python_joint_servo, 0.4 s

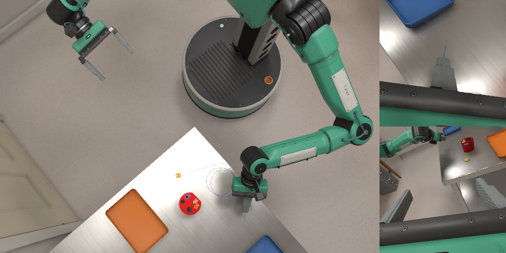R joints 60 25 -37 96 -74 79 -26, 588 -8 1129, -14 90 -42, 98 5 -21, 110. L joints -3 60 3 117 -160 85 67, 524 590 898, 47 54 -70, 74 -67 -1, 0. Torso joints 618. Camera 651 441 2121, -12 -16 -98, -79 61 0
right.servo_j([1.040, 0.431, -0.651, 1.669, -1.293, 1.371, -0.457])
right.gripper.move(0.110)
left.servo_j([-0.058, 1.052, 0.044, 2.035, -2.801, 1.482, 1.174])
left.gripper.move(0.000)
torso.move(0.618)

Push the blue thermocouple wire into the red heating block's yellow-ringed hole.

right.servo_j([1.035, 0.424, -0.640, 1.669, -1.289, 1.354, -0.462])
left.servo_j([0.000, 1.054, 0.036, 2.017, -2.731, 1.538, 1.155])
